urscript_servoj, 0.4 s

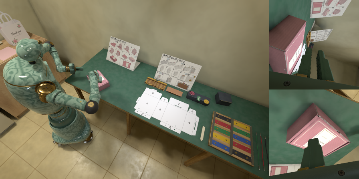R joints 82 55 -77 123 104 -79 31, 446 -139 164, 17 42 -89, -86 51 7, 0. L joints 76 59 -126 141 -27 -82 47, 407 148 141, 89 -42 -16, 18 1 98, 12. Torso joints 305. Base. Camera 215 -1007 1109, 39 49 -78, 80 -60 3
servoj([1.4308, 0.9539, -1.3524, 2.1441, 1.8205, -1.3810, 0.5403]) # right
rq_move(255) # right
servoj([1.3268, 1.0303, -2.1977, 2.4607, -0.4793, -1.4341, 0.8249]) # left
rq_move(227) # left
set_torso([0.305])
set_base([0.000, 0.000, 0.0000])

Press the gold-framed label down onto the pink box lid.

servoj([1.4374, 0.9853, -1.3443, 2.1498, 1.8523, -1.3885, 0.5146]) # right
servoj([1.3262, 1.0297, -2.1970, 2.4611, -0.4774, -1.4357, 0.8243]) # left
set_base([0.000, 0.000, -0.0001])
